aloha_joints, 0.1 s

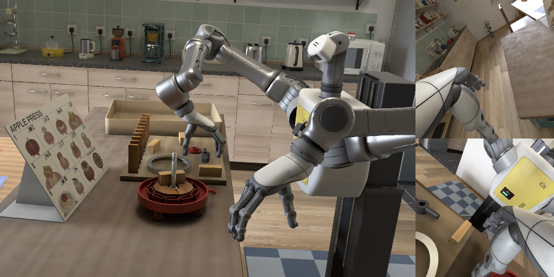R joints 113 45 -92 111 150 -83 -108, 436 -61 127, 1 0 -100, -100 -6 -1, 89, tips 10 -2 134, 25 103 136, 7 103 135, -11 104 131. L joints 75 146 -74 138 94 -51 38, 343 575 211, 0 0 -100, -94 -34 0, 104, tips 9 10 133, 25 -112 135, 7 -113 135, -11 -113 131. Torso joints 575. Camera 508 1340 625, -6 -95 -31, -100 5 6
[1.309, 2.540, -1.290, 2.414, 1.647, -0.894, 0.664, 1.00, 0.009, 0.010, 0.133, 0.025, -0.112, 0.135, 0.007, -0.113, 0.135, -0.011, -0.113, 0.131, 1.972, 0.787, -1.613, 1.942, 2.616, -1.445, -1.887, 0.86, 0.010, -0.002, 0.134, 0.025, 0.103, 0.136, 0.007, 0.103, 0.135, -0.011, 0.104, 0.131, 0.575]

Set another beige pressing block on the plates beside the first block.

[1.308, 2.539, -1.290, 2.414, 1.644, -0.894, 0.666, 1.00, 0.009, 0.010, 0.133, 0.025, -0.112, 0.135, 0.007, -0.113, 0.135, -0.011, -0.113, 0.131, 1.962, 0.895, -1.643, 2.080, 2.606, -1.382, -1.852, 0.86, 0.010, -0.002, 0.134, 0.025, 0.104, 0.136, 0.007, 0.103, 0.135, -0.011, 0.104, 0.131, 0.575]
